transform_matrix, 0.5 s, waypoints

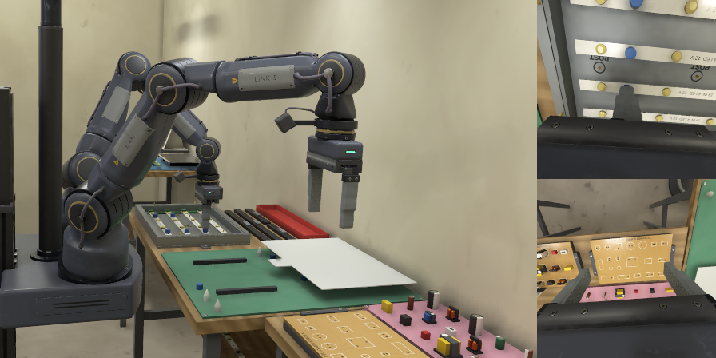R 386 -619 258, 0 0 -100, 0 100 0, 110. L 413 241 34, 0 0 -100, 1 100 0, 0. Base. Camera -71 -1522 465, 35 92 -15, 94 -35 6
right matrix: -1.000 0.001 -0.001 0.386 0.001 1.000 0.001 -0.619 0.001 0.001 -1.000 0.258; gripper: 0.110
left matrix: -1.000 0.010 0.000 0.413 0.010 1.000 -0.002 0.241 0.000 -0.002 -1.000 0.034; gripper: 0.000
base: 0.000 0.000 0.000

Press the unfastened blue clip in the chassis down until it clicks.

right matrix: -1.000 0.001 -0.001 0.386 0.001 1.000 0.000 -0.619 0.001 0.000 -1.000 0.258
left matrix: -1.000 0.010 -0.001 0.413 0.010 1.000 -0.001 0.241 0.001 -0.001 -1.000 0.030
